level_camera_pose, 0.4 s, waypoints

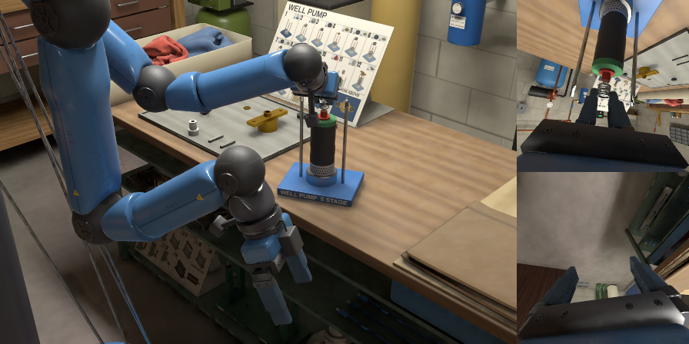R 40 660 783, 34 93 -13, 35 0 94, 94. L 136 555 1330, 27 62 74, -94 0 34, 22. Base. Camera 794, -1 49 87, 100 2 0
R510665446534593487535500594094 L534639583527562574406500534022 B500500500

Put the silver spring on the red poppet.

L534641583527562574406500534018
